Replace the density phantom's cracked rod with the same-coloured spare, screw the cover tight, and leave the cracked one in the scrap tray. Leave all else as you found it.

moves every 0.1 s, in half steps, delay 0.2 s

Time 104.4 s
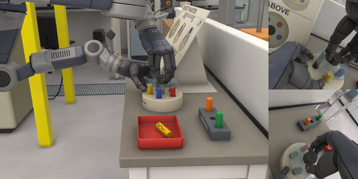C520 R519561445500600501545500410026t514526624i524567625m506566625r490543556l478542551e495503394 L513572455543551425412503452038t518489624i515416625m506456574r490460566l479461559e392564468

Rt500497500i500503500m500503500
Rt501496500i500504500m500504500 Li498503500
Ri500503500
Rm500503500r500499502l500499501
R498500500i500501500 Lt482497499
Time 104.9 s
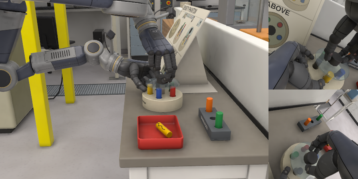C520 R519561445501600501545501410034t514522624i524571625m506571625r490543556l478542551e495502394 L513572455543551426413504452038t518490624i515417626m506456574r490460566l479461559e392564468

Rr500498506l501498505
Rt500497500i500503500m501503500r500499504l500500504
Rl500499503
Rr500500502l500500502
Ri500501500m500501500
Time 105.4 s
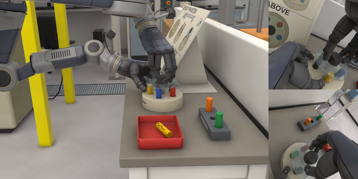C520 R519561445500600501545500410040t515519624i524574625m506574625r490541562l478540556e495502394 L513572455543551425412503452038t518490625i515417626m506456574r490460566l479461559e392564468

R500500500500486500500r500500502l501500502e506478494 Li497502499
R502500500500448500500r500500502e514462472
R502498498500412500500r500500502e519462444
R500500496500398500500l500500501e519466426
R498502496500396500500 Li498501500
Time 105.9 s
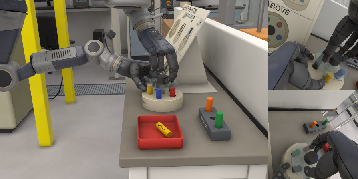C520 R519561446500600500566500425044t515517624i524576625m506576625r490541565l479539558e497498392 L513572455542551425412503452038t518490625i515417625m506456574r490460566l479461559e393564468

R500498500500396500500
R500498500500396500500 Lt483498497
R500500500500396500500e496486398
R500500500502398500500e488480404
R502500500502404500500
